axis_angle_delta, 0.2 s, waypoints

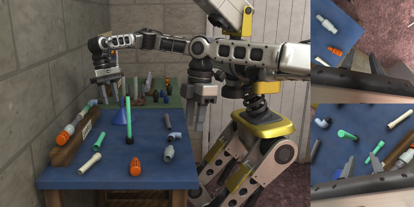R 517 -23 166, -15 20 -97, 81 59 0, 40. L 306 324 180, 11 2 -99, -24 97 -1, 40. Base. Camera 551 1044 472, -18 -94 -29, -98 19 -2

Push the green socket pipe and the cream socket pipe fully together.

right position: 1.2 0.7 -2.1; rotation: 0.24 0.11 -0.97 11.1
left position: -0.3 1.6 -2.3; rotation: 0.23 -0.46 0.86 2.6
base: 0.0 0.0 0.0
